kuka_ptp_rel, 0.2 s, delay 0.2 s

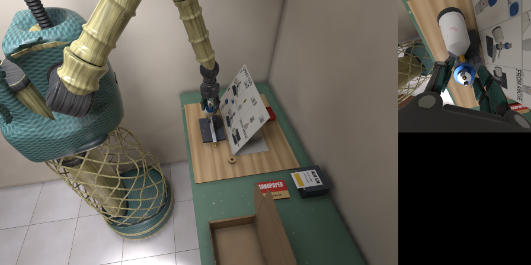R joints 136 -10 7 121 9 -14 138, 604 -109 192, 0 0 -100, 71 -71 0, 52. Torso joints 835. Base. Camera 319 -926 1014, 16 63 -76, 95 -32 -6

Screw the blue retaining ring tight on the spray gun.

PTP_REL {A1 -0.21, A2 1.05, A3 0.49, A4 -0.01, A5 -4.02, A6 0.16, A7 -5.34}
